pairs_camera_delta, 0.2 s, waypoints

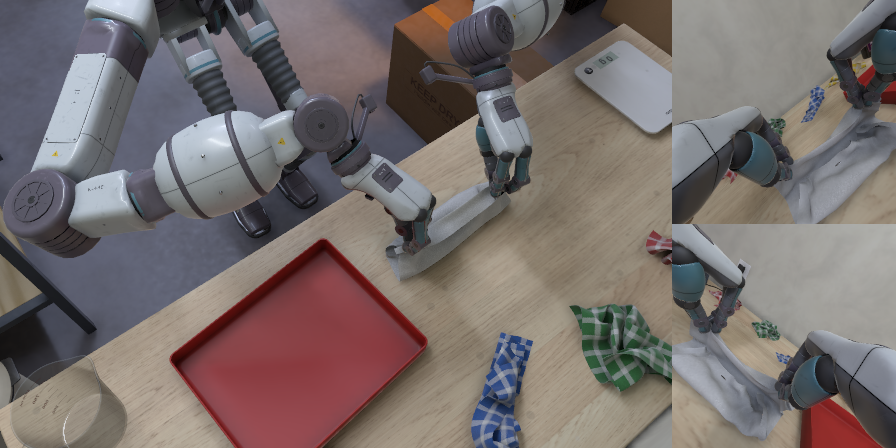R 128 21 971, 23 64 73, 72 39 -57, 0, tips 19 54 152, 30 62 155, 4 59 154. L 286 -69 1025, 12 72 68, -35 -61 71, 0, tips 20 -47 154, 30 -63 155, 6 -60 154. Base. Camera 1790, 0 -50 -87

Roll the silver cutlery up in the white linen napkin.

R: position x=-10 y=-9 z=+15 thumb thumb_x=+7 thumb_y=+31 thumb_z=-15 index index_x=-1 index_y=-24 index_z=-11 middle middle_x=+2 middle_y=-9 middle_z=-6 | L: position x=-12 y=-10 z=+13 rotation rx=+0.0 ry=+0.0 rz=+0.2 thumb thumb_x=+5 thumb_y=-39 thumb_z=-18 index index_x=-2 index_y=+24 index_z=-12 middle middle_x=+1 middle_y=+10 middle_z=-6 | base forward=+1 left=+0 turn_left=+0.0
